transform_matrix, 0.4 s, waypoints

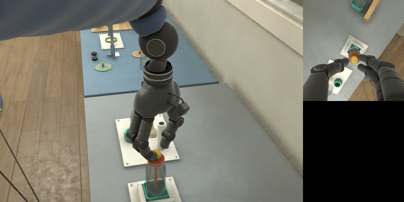R 614 -299 187, 0 0 -100, -89 -47 0, 24, tips 0 -24 176, 15 23 178, -15 23 178. Camera 494 -881 699, 15 82 -55, 98 -18 0
matrix: 0.465 -0.885 -0.003 0.614 -0.885 -0.465 -0.005 -0.299 0.003 0.004 -1.000 0.187; gripper: 0.024; thumb: 0.000 -0.024 0.176; index: 0.015 0.023 0.178; middle: -0.015 0.023 0.178

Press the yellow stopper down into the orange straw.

matrix: 0.466 -0.885 -0.002 0.614 -0.885 -0.466 -0.004 -0.299 0.003 0.004 -1.000 0.187; gripper: 0.012; thumb: 0.000 -0.017 0.176; index: 0.015 0.016 0.178; middle: -0.015 0.017 0.178
